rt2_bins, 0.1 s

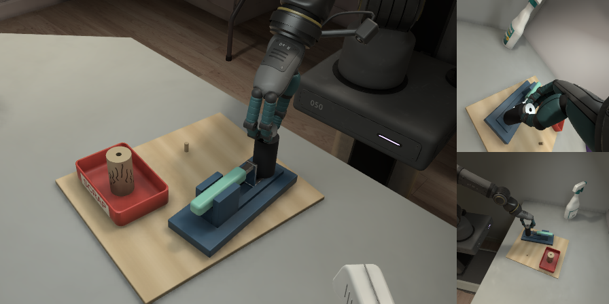R 476 42 868, -1 -1 -100, 100 7 -1, 16, tips 13 25 104, 20 54 105, 5 54 105. Camera 918 315 1259, -61 -46 -65, -64 76 6

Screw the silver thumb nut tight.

0 128 128 128 128 128 101 252 128 128 128 128 128 128 128 128 128
